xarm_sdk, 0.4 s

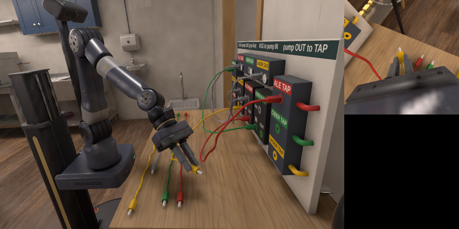R 478 -308 90, 49 -51 -71, -73 -69 0, 15. Base. Camera 490 -758 404, -10 94 -34, 99 7 -10
arm.set_servo_cartesian([477.9, -307.6, 89.7, -179.7, -45.1, -46.8])
arm.set_gripper_position(114)
base.move(0.0, 0.0, 0.0)

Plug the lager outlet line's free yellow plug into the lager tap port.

arm.set_servo_cartesian([490.4, -289.0, 101.8, -179.6, -45.2, -31.0])
arm.set_gripper_position(0)
base.move(-0.1, 0.0, 0.0)
